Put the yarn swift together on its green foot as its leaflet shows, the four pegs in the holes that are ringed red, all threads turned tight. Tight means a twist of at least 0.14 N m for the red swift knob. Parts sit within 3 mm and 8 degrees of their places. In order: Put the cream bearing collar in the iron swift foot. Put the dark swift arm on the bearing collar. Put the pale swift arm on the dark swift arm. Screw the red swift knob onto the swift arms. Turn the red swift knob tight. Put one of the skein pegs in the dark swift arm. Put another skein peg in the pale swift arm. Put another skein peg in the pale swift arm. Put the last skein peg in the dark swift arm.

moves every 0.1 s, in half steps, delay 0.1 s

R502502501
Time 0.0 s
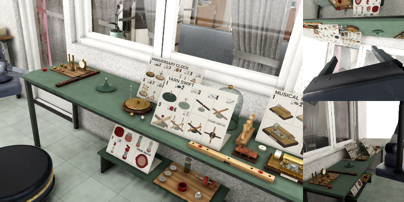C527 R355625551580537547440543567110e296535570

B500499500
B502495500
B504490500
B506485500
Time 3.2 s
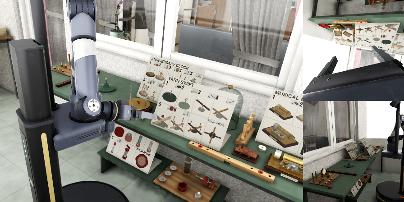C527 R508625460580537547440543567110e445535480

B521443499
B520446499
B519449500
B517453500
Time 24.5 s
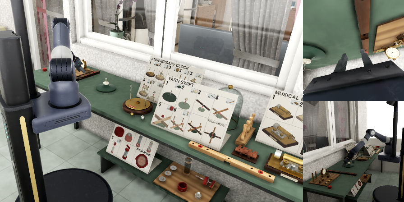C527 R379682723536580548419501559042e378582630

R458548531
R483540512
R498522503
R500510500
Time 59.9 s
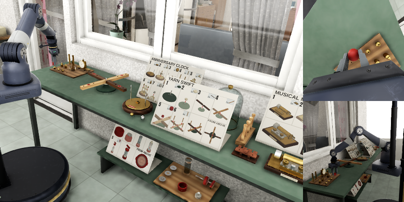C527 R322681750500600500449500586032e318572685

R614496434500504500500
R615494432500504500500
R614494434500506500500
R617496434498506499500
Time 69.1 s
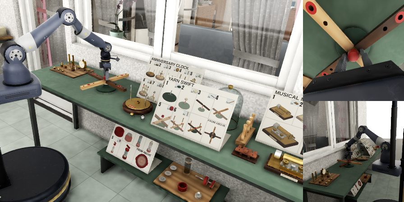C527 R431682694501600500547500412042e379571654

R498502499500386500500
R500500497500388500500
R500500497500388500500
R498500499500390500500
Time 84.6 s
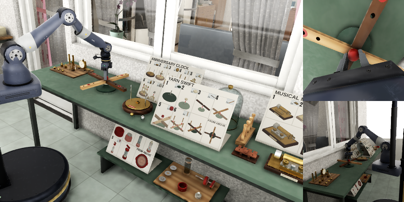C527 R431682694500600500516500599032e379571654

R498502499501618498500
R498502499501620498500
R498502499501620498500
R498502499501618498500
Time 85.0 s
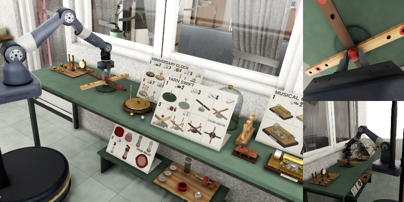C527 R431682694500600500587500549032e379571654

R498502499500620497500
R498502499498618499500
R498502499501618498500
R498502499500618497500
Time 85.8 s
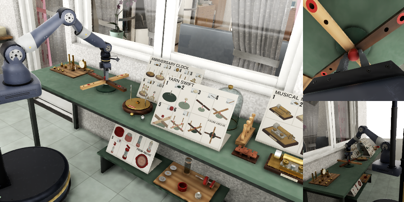C527 R431682694500600500530500405032e379571654

R498502499500620500500
R498502499500620500500
R498502499500620500500
R498502499500620500500
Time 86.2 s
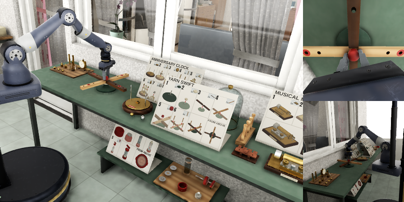C527 R431682694500600500445500417032e379571654

R498502499500620500500
R498502499500620500500
R498502499500620500500
R498502499500622500500
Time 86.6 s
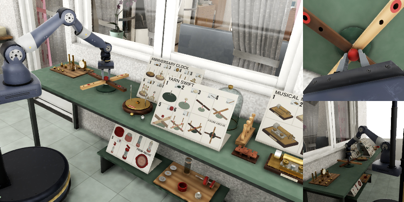C527 R431682694500600500400500490032e379571654

R498502499500612500510
R498502499498570499500
hold
R500500500501504498500
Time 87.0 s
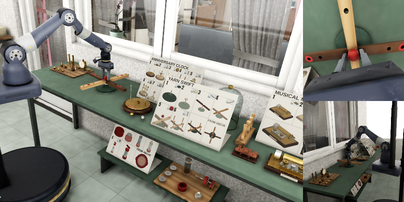C527 R431683694500600500420500561042e379572654

hold
hold
hold
R498500499500450500500
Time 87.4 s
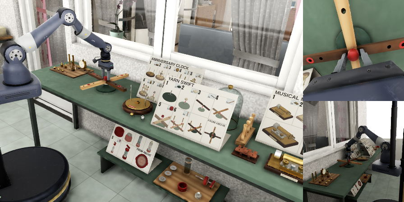C527 R431683694501600500422500562042e379571654

R498500499499400502500
R500500497499382502500
R500502497500380500500
R500500497500380500500
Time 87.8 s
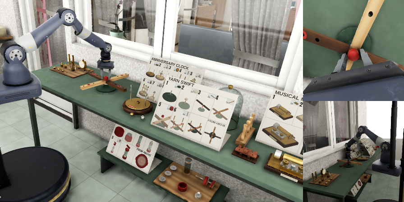C527 R431682694500600499400500498042e379572654

R498500499500380500500
R500500500502380501500
R498502499499380502500
R500502497499380502500
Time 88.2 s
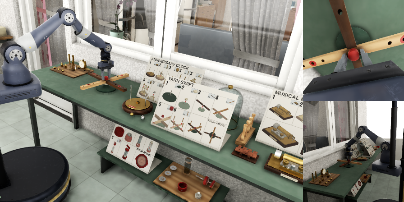C527 R431682694500600500439500421042e379571654

R498500499500380500500
R500500497500380500500
R498500499500382500500
R498502499499380502500
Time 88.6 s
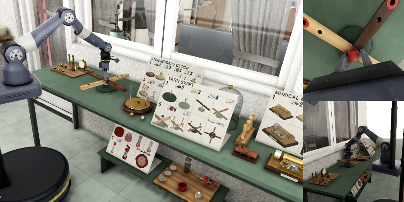C527 R431682694501600500524500403042e379571654

R500502497499380502500
R500502497500380500500
R500500500502380501500
R498500499500380500500
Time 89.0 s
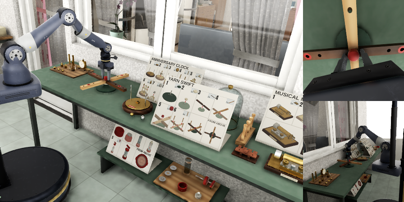C527 R431683694501600500590499457042e379571654

R500500497500380500500
R498500499500380500500
R500500500500382500500
R498502499500380500500
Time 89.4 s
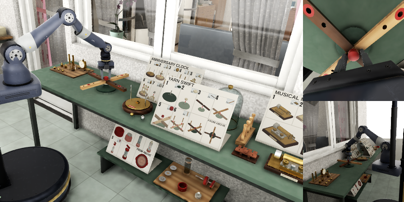C527 R431682694500600500590500544042e379571654

R500502497499380502500
R500502497500380500500
R500500500500382500500
R498500499500380500500
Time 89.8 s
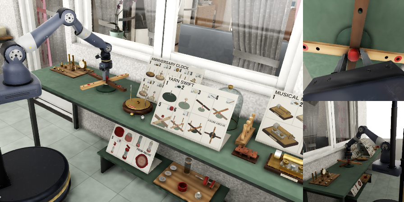C527 R431683694500600500522500598042e379572654

R498500499500388500476
R500500497500430500500
hold
hold
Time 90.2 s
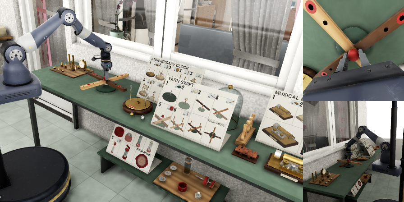C527 R431682694500600500459500591032e379571654

R500502500500508500500
R500502500500550500500
R498502499501594498500
R498502499501614498500
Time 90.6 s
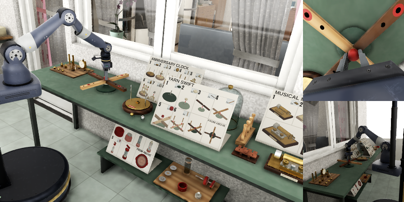C527 R431682694500600500483500599032e379572654

R498502499501618498500
R498502499501618498500
R498502499501620498500
R500502497501620498500
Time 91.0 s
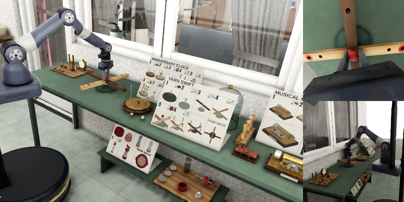C527 R431682694500600500564500576032e379571654

R500502497501620498500
R500502497500620497500
R498502499500620497500
R498502499500620497500
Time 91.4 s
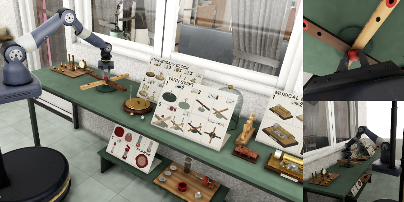C527 R431682694500600500600500498032e379572654

R498502499500612497500
R500502497500570497500
R498502499500530500500
hold
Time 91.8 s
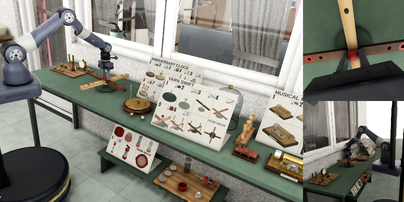C527 R431683694501600500580499440033e379571654

hold
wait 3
R498502499500504500511
hold
hold
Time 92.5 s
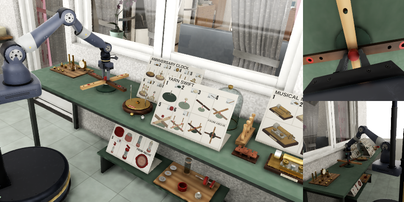C527 R431683694500600500579499439039e379571654

hold
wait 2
R500480497
R496456499501500498492
R475436503506500492500
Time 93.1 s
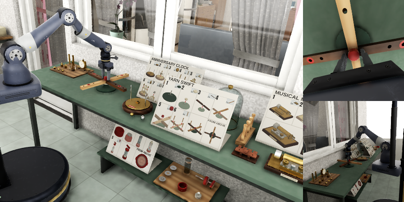C527 R431681694500600500579499438044e379571654

R448432508511498489500
R416444511515494484500
R395466512517492485500
R382476515519492485500
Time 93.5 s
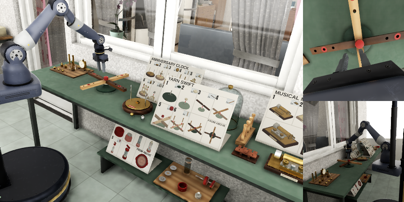C527 R420668696509599507580497440036e367555650

R382476515523492483500
R379474516526490482500
R381474517528486484500
R380474518529484485500
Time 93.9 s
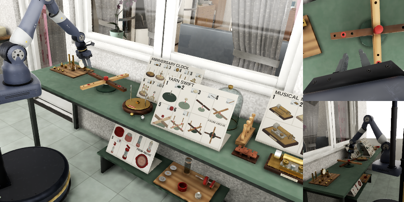C527 R395662699520595524583496444036e350541645

R381476517527484488500
R384476516525482491500
R391478517523480493500
R417484512518484496500
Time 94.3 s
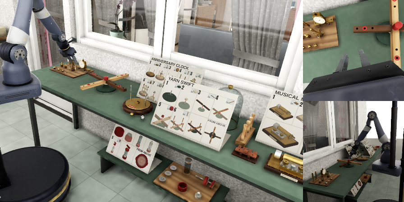C527 R369657703525586545589498455036e335534640

R444492510510490500500
R470498507504494501500
hold
hold
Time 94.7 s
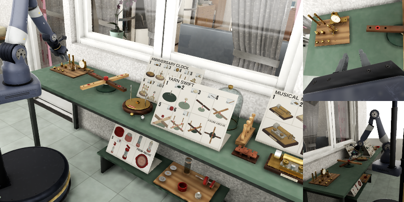C527 R357654705523581555593500462036e330532638

hold
hold
hold
R501502498
hold
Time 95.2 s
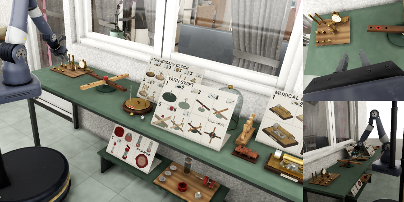C527 R357654705522581555593500462036e329532638

hold
hold
B501497500
B502493500
B503489500
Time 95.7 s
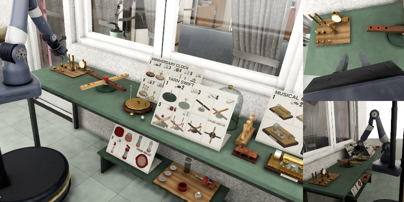C527 R357654705522581555593500462036e330532638

B505485500
B506481500
B507478500
B507475500
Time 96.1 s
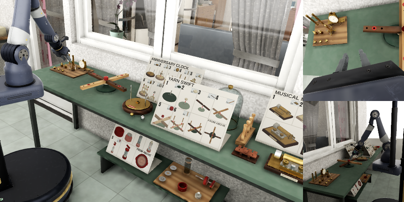C527 R362654701522581555593500462036e335532634

B509471500
B510468500
B511464500
B512460500
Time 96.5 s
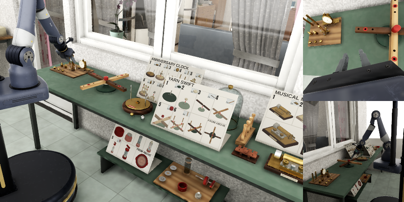C527 R373654694522581555593500462036e346532627

B513457500
B514455500
B515452500
B515449500
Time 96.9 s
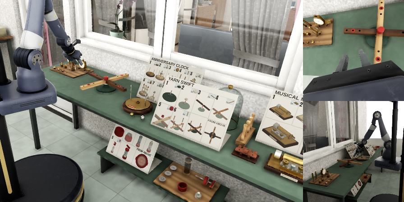C527 R388654683522581555593500462036e361532616

B516446500
B517443500
B518441500
B518439500
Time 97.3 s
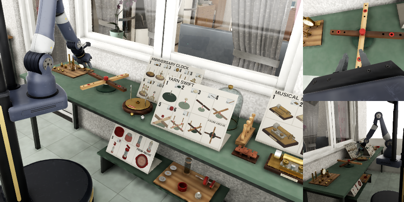C527 R408654669522581555593500462036e381532602

B519438500
B520436499
B520434499
B520433500
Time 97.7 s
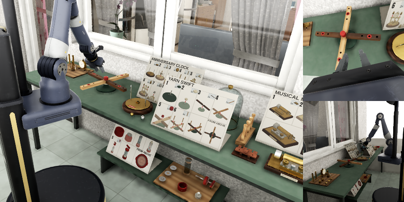C527 R431654653522581555593500462036e404532586

B521431500
B522429500
B522428500
B522427500
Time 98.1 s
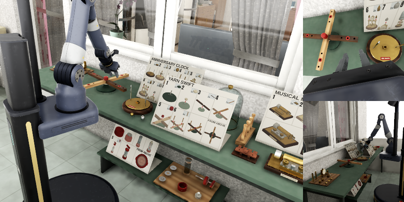C527 R457654635522581555593500462036e429532568

B522428500
B523427500
B523426500
B522427500
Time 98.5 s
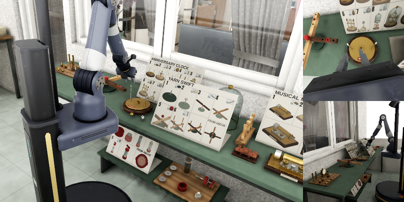C527 R484654616522581555593500462036e457532549

B522426500
B522427500
B522428500
B521429500
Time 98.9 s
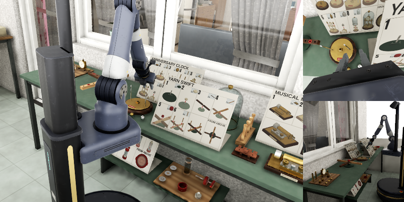C527 R511654597522581555593500462036e484532530

B521430500
B521431500
B521431499
B520433499
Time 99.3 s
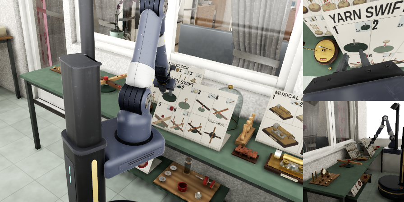C527 R537654579522581555593500462036e510532511

B520435500
B520437500
B519439500
B518441500
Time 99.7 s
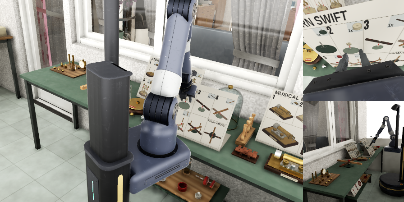C527 R561654561522581555593500462036e534532494

B517443500
B516445500
B516448500
B515451500
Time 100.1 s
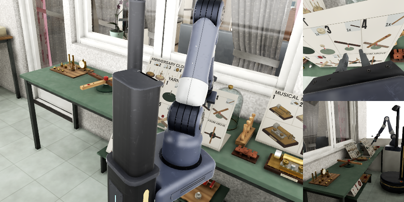C527 R583654547522581555593500462036e555532479

B514455500
B513457500
B512460500
B511463500
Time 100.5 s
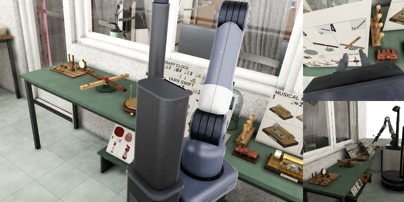C527 R600654535522581555593500462036e572532467

B510467500
B509470500
B508474500
B507478500
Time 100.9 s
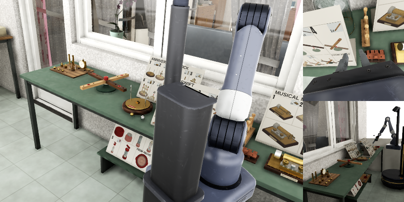C527 R612654526522581555593500462036e585532458

B506481500
B505484500
B504488500
B502492500
